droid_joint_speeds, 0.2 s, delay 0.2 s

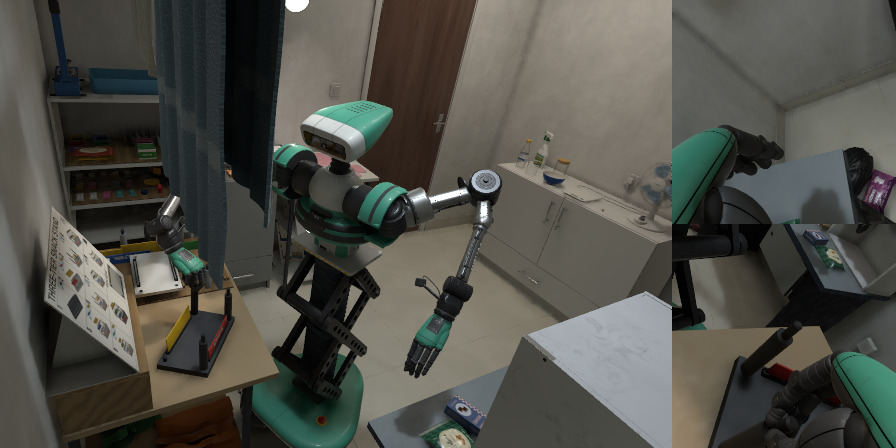R joints 92 56 -106 90 128 -67 -89, 439 -197 133, 1 0 -100, -35 94 0, 0, tips 17 41 122, 24 56 123, 5 55 123, -10 41 58, -21 41 53. L joints 61 147 -99 135 113 -20 -32, 169 483 151, -4 0 -100, -100 -1 4, 96, tips 15 12 123, 21 -106 124, 4 -106 125, -13 -107 122, -28 -104 102. Torso joints 313. Base. Camera 1067 786 1014, -71 -52 -47, -64 76 13

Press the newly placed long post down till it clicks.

[0.12, 0.08, 0.07, 0.14, -0.02, -0.10, 0.15, 1.00, 0.000, -0.003, 0.005, 0.000, 0.000, 0.000, 0.000, 0.005, 0.000, -0.005, 0.004, -0.002, 0.000, 0.000, 0.000, 0.06, 0.03, -0.04, -0.01, 0.03, -0.03, -0.07, 0.00, 0.000, 0.000, 0.000, 0.000, 0.000, 0.000, 0.000, 0.000, 0.000, 0.000, 0.000, 0.000, 0.000, 0.000, 0.000, 0.000, 0.000, 0.000, 0.00]
